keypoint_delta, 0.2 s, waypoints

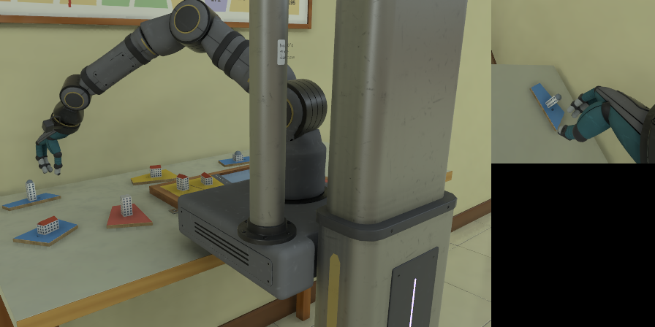R -470 294 1016, 1 100 -1, -86 1 51, 26, tips 13 20 105, 18 59 106, 4 58 106. Base. Camera 378, 0 27 96, 100 0 0

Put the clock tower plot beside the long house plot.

R457501494492500499509499507t500500500i500500500m500500500 B500500500
